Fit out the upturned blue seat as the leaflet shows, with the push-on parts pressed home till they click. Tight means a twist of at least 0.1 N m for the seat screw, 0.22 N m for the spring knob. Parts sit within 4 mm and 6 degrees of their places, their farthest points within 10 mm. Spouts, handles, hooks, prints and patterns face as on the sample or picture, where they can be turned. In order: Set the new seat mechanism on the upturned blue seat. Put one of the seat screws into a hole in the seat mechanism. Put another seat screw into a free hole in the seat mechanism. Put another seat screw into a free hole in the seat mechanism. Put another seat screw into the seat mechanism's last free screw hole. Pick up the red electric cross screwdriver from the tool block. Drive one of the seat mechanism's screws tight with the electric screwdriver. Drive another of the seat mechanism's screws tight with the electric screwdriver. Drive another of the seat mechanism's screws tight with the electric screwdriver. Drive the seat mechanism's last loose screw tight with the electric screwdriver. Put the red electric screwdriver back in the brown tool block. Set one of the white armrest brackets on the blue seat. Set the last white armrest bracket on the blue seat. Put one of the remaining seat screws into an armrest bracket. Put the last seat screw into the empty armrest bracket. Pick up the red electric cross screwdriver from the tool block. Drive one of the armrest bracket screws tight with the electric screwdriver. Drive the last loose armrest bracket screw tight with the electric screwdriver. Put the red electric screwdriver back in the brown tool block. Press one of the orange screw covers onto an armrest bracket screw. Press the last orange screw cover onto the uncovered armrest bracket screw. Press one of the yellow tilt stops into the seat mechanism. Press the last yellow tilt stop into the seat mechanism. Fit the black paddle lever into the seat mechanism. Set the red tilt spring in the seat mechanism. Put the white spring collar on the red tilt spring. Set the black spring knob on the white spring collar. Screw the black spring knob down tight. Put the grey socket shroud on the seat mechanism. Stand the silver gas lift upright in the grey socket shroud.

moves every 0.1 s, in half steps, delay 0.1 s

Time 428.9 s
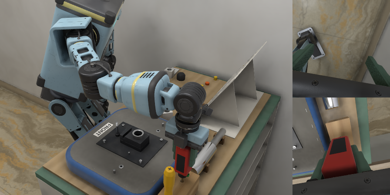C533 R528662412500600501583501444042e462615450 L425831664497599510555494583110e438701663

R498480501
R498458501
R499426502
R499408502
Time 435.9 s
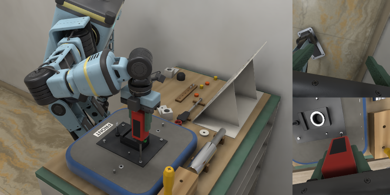C533 R495648435499600501585502448042e423617446 L425831664497599510555494583110e439701663

R505480510
R515484521
R530488540500502500500
R544490557
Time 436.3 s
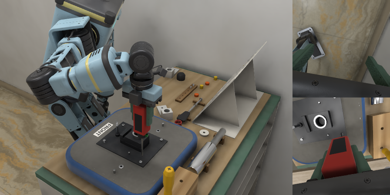C533 R497644438499600501585501448042e425616446 L425831664497599510555493583110e439701663

R550492569500502500500
R554492572500502500500
R550494569500502500500
R546494562500502500500
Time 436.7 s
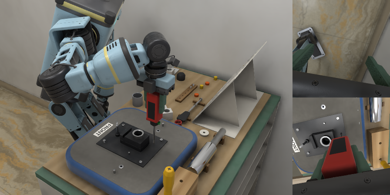C533 R508643453499600501584501446042e435615445 L425831664497599510555494583110e438701663

R534494548
R522496532
R510498515
R503498505
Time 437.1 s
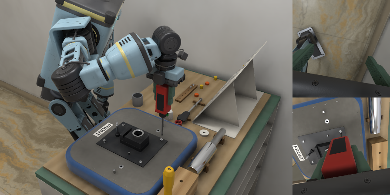C533 R515642462498600500584502446042e444614446 L425831664497599510555494583110e438701663

hold
R500498500
R500498500500502500500
B498501500
B496501500
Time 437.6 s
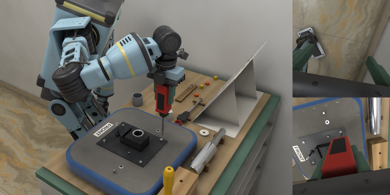C533 R515642462499600501583502445042e445614446 L425831664497599510555494583110e438701663

hold
hold
hold
hold
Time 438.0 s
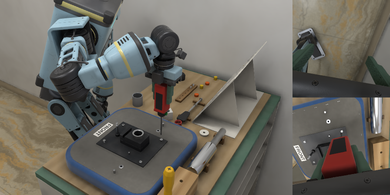C533 R513642462499600501583501445042e443614446 L424831664497599510555494583110e437701663

hold
hold
R498508499
R500516500
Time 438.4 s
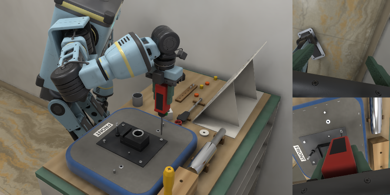C533 R514642462499600501583501445042e444614446 L424831664497599510555494583110e437701663

R500512500
hold
hold
hold
R498504499
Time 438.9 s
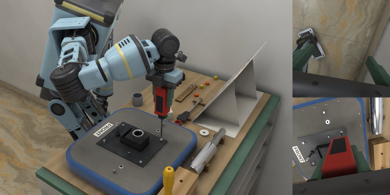C533 R514644462499600501583502445042e443614446 L424831664497599510555494583110e437701663

R498510499
R500512500
R502512501
R500512500
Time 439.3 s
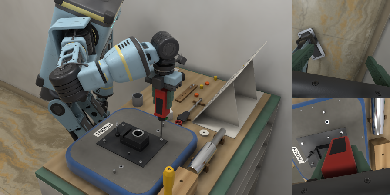C533 R514647462499600501583502445042e442615446 L424831664497599510555494583110e437701663

R498514501
R500518500
R500518500
R501520498
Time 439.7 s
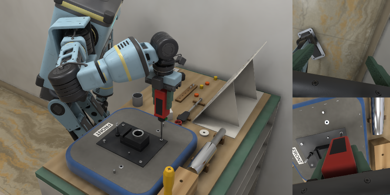C533 R513647462499600500583501445042e442615446 L424831664497599510555494583110e437700663

R501522498
hold
hold
hold
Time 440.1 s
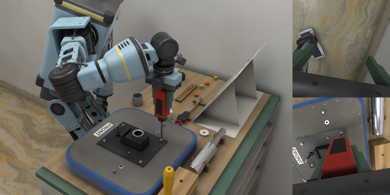C533 R513647462499600500583501445042e442615446 L424831664497599510555494583110e437701663

hold
hold
R500520500
R500522500
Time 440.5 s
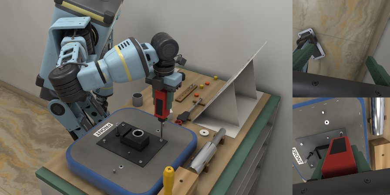C533 R513648462499600500583501445042e442615446 L424831664497599510555494583110e437701663

hold
hold
hold
hold
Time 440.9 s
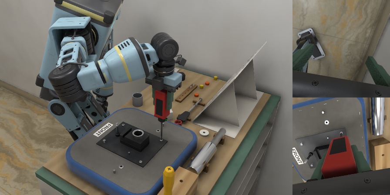C533 R514648462499600500583501445042e442615446 L424831664497599510555494583110e437701663

hold
R501522498
hold
hold
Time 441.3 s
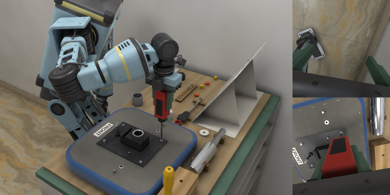C533 R514648462499600500583501445042e442615446 L424831664497599510555494583110e437701663

hold
hold
hold
R500520500
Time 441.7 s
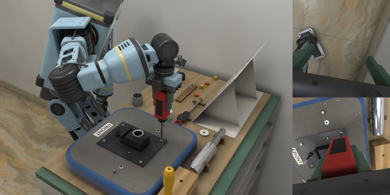C533 R514648462499600500583501445042e442615446 L424831664497599510555494583110e437701663

hold
R498518499
R498520499
hold
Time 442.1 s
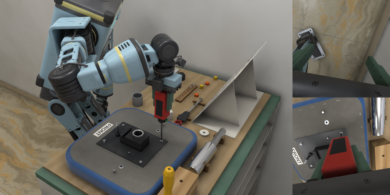C533 R513649462499600500584501446042e442615446 L424831664497599510555494583110e437701663

R501522498
hold
hold
hold
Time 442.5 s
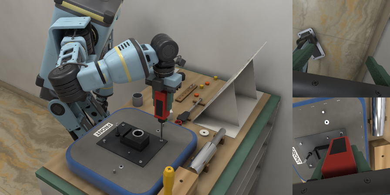C533 R513649463499600500585501447042e442615446 L424831664497599510555494583110e437701663

hold
hold
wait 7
R501516498501498502500
R500510500501494502500
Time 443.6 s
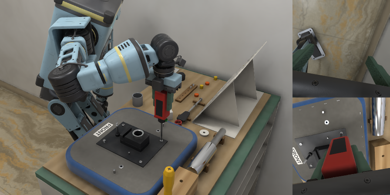C533 R513649462499600500584501446042e442615446 L424831664497599510555494583110e437701663

R500502500
R498496499
R498486499
R495478503500500500500
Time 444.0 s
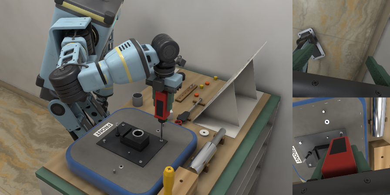C533 R514648462499600501586501448042e442615446 L424831664497599510555494583110e438701663

R486480511501500496500
R473486519502500492500
R449490533502500486500
R426494547503502482500
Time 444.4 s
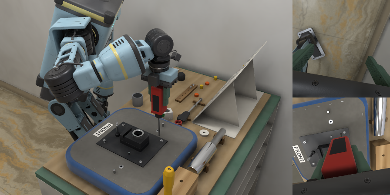C533 R507645466504600502585497448042e434615446 L424831664497599510555494583110e438701663

R411498555503502488500
R405498559
R408498558500502508500
R412498551497502516500e467508505
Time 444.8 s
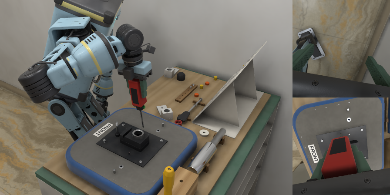C533 R490644477509600503585493447042e420616447 L424831664497599510555493583110e437701663

R430500538497502516500
R453500526498502512500
R475500513
R492498506499500504500
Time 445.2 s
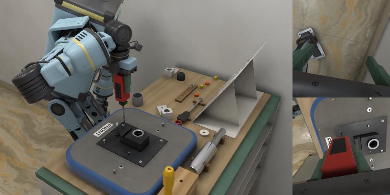C533 R477644484500600500584500446042e414617448 L424831664497599510555494583110e437701663

hold
R502498501500500500500
R501500498
R502504499
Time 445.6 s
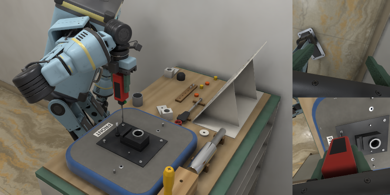C533 R477644484499600500584501446042e415616448 L424831664497599510555494583110e437701663

R502510499
R502512501
R500512500
R500512500
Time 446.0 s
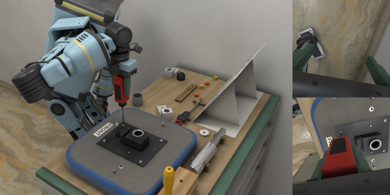C533 R477647484499600500584501446042e414616448 L424831664497599510555494583110e437701663

R500512500
R502514501
R502516501
hold
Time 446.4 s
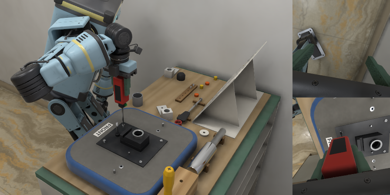C533 R477647484499600500584501446042e414616448 L424831664497599510555494583110e437700663

R501516498
hold
hold
R500516500
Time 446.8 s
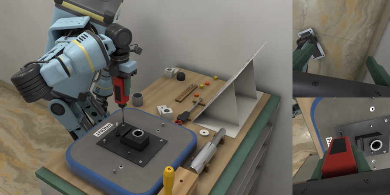C533 R477647484499600500584501446042e413616448 L424831664497599510555494583110e437700663

hold
hold
R501516498
hold
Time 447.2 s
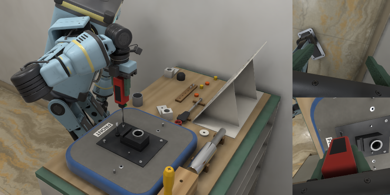C533 R477648484499600500584501446042e413616448 L424831664497599510555494583110e437701663

R501516498
R502516501
hold
R500516500
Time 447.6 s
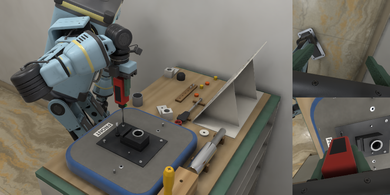C533 R477648484499600500584501446042e413616448 L424831664497599510555494583110e437701663

R501516498
hold
R501516498
hold
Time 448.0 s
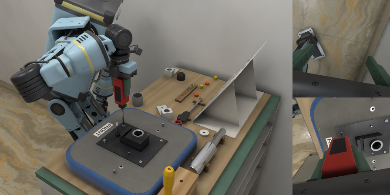C533 R477648484499600500584501446042e413616448 L424831664497599510555494583110e437701663

R500516500
hold
R500516500
R501516498
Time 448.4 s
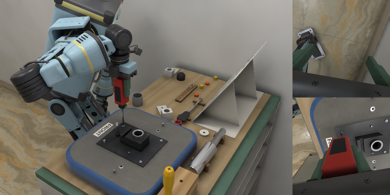C533 R477648484499600500584501446042e413616448 L424831664497599510555494583110e437701663

hold
R501518498
hold
R501516498
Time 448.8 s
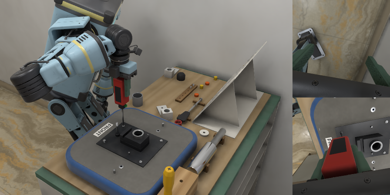C533 R477649484499600500585501448042e413616448 L424831664497599510555494583110e437700663

hold
hold
hold
hold
R500512500500498500500
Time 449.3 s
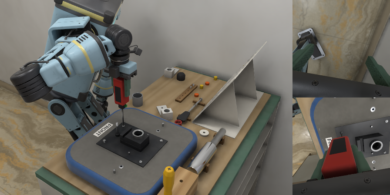C533 R477649484499600500585501447042e413616448 L424831664497599510555494583110e437701663

R500506500500494500500
R500498500500494500500
R500492500
R500484500
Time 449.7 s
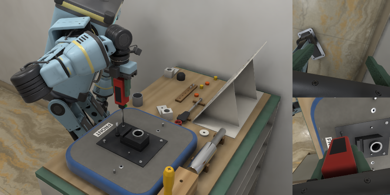C533 R477648484499600500586501450042e413616448 L424831664497599510555494583110e437701663

R498478499
R493474489
R483470474
R467470450500502500500e445490517
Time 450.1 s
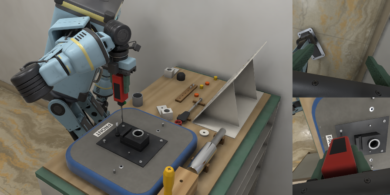C533 R476644483499600500586501450042e413616448 L424831664497599510555494583110e437701663

R453474432500504500500e414472531
R446494423e400464543
R449512426499502502500e406456549
R459520442e426458545
